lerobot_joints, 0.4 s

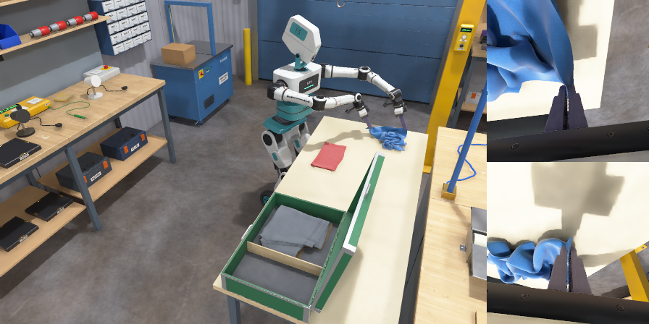R joints 85 -14 -96 64 -112 59 -139, 516 236 62, 36 36 -86, -70 72 0, 4. L joints 90 38 -101 57 -102 63 -133, 696 380 63, 39 16 -91, -38 93 0, 4. Torso joints 320. Base. Camera 1583 -1857 1319, -62 54 -57, 67 74 -4
{"right_j1.pos": 84.9, "right_j2.pos": -14.4, "right_j3.pos": -95.5, "right_j4.pos": 63.9, "right_j5.pos": -112.0, "right_j6.pos": 59.4, "right_j7.pos": -139.1, "right_grip.pos": 3, "left_j1.pos": 90.3, "left_j2.pos": 37.5, "left_j3.pos": -101.1, "left_j4.pos": 56.7, "left_j5.pos": -102.0, "left_j6.pos": 62.8, "left_j7.pos": -133.3, "left_grip.pos": 3, "t1.pos": 319.9, "forward.pos": 0.0, "left.pos": 0.0, "turn_left.pos": 0.0}

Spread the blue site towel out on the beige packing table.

{"right_j1.pos": 90.0, "right_j2.pos": -12.8, "right_j3.pos": -92.3, "right_j4.pos": 65.4, "right_j5.pos": -106.3, "right_j6.pos": 66.2, "right_j7.pos": -142.5, "right_grip.pos": 0, "left_j1.pos": 95.2, "left_j2.pos": 41.1, "left_j3.pos": -100.4, "left_j4.pos": 64.3, "left_j5.pos": -101.7, "left_j6.pos": 69.4, "left_j7.pos": -126.1, "left_grip.pos": 0, "t1.pos": 320.1, "forward.pos": 0.0, "left.pos": 0.0, "turn_left.pos": 0.0}
